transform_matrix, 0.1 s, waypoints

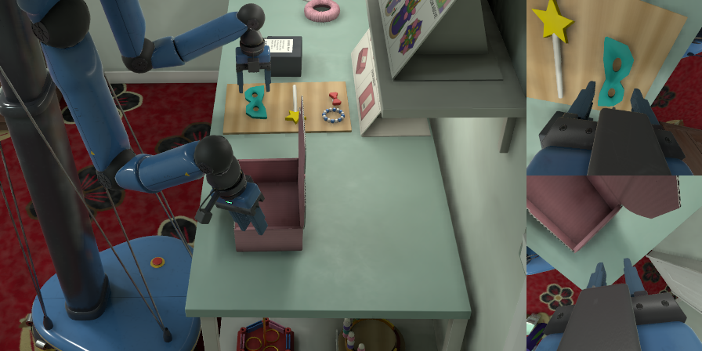R 442 -385 160, 30 8 -95, 83 -51 22, 35. L 430 265 66, 0 0 -100, -100 -6 0, 66. Base. Camera 511 -1486 1279, -3 75 -66, 100 1 -3
right matrix: 0.463 0.835 0.297 0.442 0.859 -0.505 0.080 -0.385 0.217 0.218 -0.952 0.160; gripper: 0.035
left matrix: 0.058 -0.998 -0.003 0.430 -0.998 -0.058 -0.001 0.265 0.000 0.003 -1.000 0.066; gripper: 0.066
base: 0.000 0.000 0.000

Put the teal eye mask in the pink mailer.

right matrix: 0.463 0.835 0.297 0.442 0.859 -0.505 0.080 -0.384 0.217 0.218 -0.952 0.161
left matrix: 0.060 -0.998 0.005 0.430 -0.998 -0.060 -0.003 0.264 0.004 -0.005 -1.000 0.054
